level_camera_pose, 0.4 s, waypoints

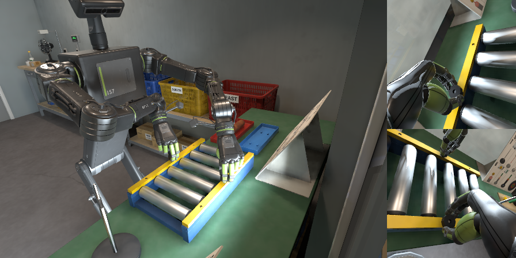R -115 469 754, 0 100 1, 44 1 -90, 23, tips 15 26 125, 24 63 126, 6 65 125, -10 43 56, -22 42 51. L 79 469 608, 1 100 0, -12 1 99, 21, tips 24 -28 124, 24 -65 125, 6 -62 125, -10 -42 56, -22 -42 51. Base. Camera 562, -3 43 90, 100 6 0
R471617439500600501544501410023t500500500i500500500m500500500r500500500l500500500 L520617402501600500488501599021t500500500i500500500m500500500r500500500l500500500 B500500500

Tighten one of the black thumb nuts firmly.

R472617439500600502518501402007t505529489i498486495m500487494 L520617402501600500516500599006t483474490i498515495m500511495l501500500
